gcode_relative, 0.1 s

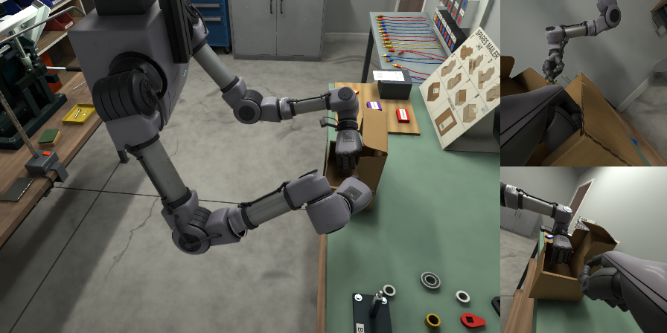R 529 -170 940, 13 40 -91, 58 71 40, 0, tips 33 78 94, 26 110 121, 5 40 64, -11 38 59, -27 37 54. L 550 25 856, 10 -37 -92, 16 92 -35, 0, tips 21 -44 80, 20 -47 125, 5 -44 74, -11 -40 66, -27 -38 60. Base. Camera 367 -829 1660, -10 73 -67, 99 9 -5

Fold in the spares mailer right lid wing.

T1 G91 G1 X0.4 Y-0.3 Z-0.2
T2 G91 G1 X6.9 Y-1.3 Z-0.2
